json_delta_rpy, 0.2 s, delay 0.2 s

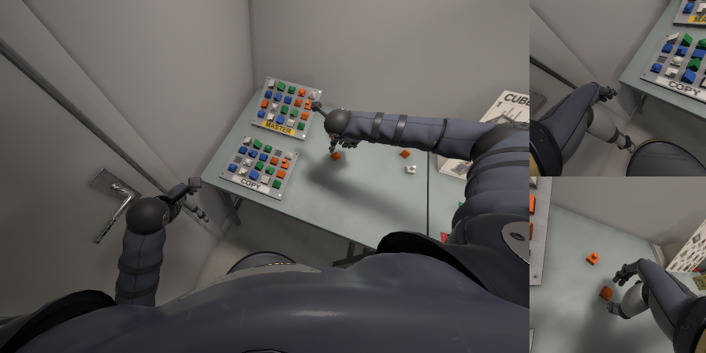R 504 -358 77, 0 0 -100, 41 -91 0, 39, tips 15 20 124, 24 74 126, 6 74 125, -10 40 65, -21 39 60. L 355 153 93, -5 -32 -94, -91 -37 17, 96, tips 15 12 123, 21 -106 124, 4 -106 125, -13 -107 122, -28 -104 102. Base. Camera 114 -12 652, 47 -8 -88, -17 -99 0

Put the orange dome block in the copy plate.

{"right": {"position": {"x": 0.2, "y": -1.5, "z": -6.8}, "rotation": {"roll": -0.3, "pitch": 0.2, "yaw": -0.3}, "grip": 0.40}}
